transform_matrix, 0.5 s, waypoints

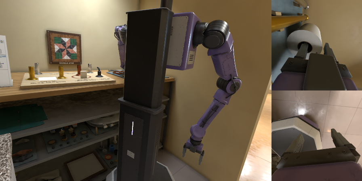R 199 -242 420, 0 0 -100, 0 -100 0, 94. L 608 490 940, 97 -25 0, 0 0 100, 55. Base. Camera -688 -356 1082, 80 54 -27, 58 -81 7
right matrix: 1.000 0.000 0.000 0.199 0.000 -1.000 0.000 -0.242 0.000 0.000 -1.000 0.420; gripper: 0.094
left matrix: 0.254 0.002 0.967 0.608 0.967 0.001 -0.254 0.490 -0.002 1.000 -0.002 0.940; gripper: 0.055
base: 0.000 0.000 0.000

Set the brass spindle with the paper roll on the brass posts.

left matrix: 0.255 0.000 0.967 0.568 0.967 0.002 -0.255 0.502 -0.002 1.000 0.000 0.953
